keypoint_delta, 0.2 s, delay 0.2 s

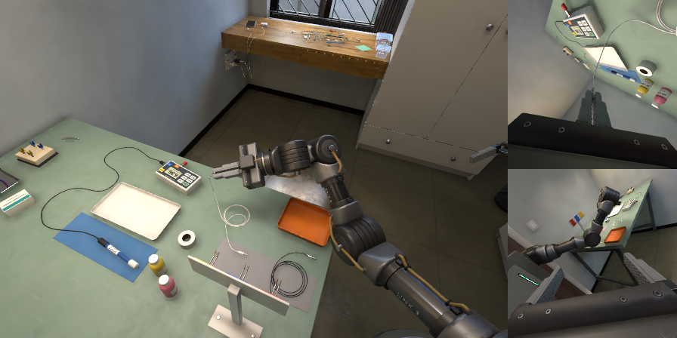R 632 450 447, -92 22 -31, -22 34 91, 110. L -89 499 461, -94 33 1, 14 43 -89, 4. Camera 675, 1 72 69, 100 -2 0

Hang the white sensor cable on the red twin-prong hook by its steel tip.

R500500500 L532473459516514451507518440
